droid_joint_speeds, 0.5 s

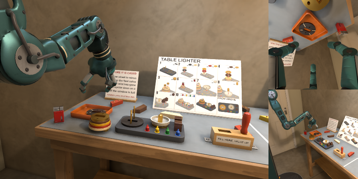R joints -5 9 106 -8 -82 -98, 530 99 154, 34 55 -76, -47 80 37, 94, tips 0 -55 153, 47 27 152, -48 28 152. Torso joints 833. Base. Camera -19 -307 300, 90 37 -24, 39 -92 4

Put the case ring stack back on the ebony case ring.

[-0.13, -0.11, -0.02, -0.30, 0.17, -1.52, 0.37, 0.000, 0.000, 0.000, 0.000, 0.000, 0.000, 0.000, 0.000, 0.000, 0.000, 0.000, 0.000, 0.000]
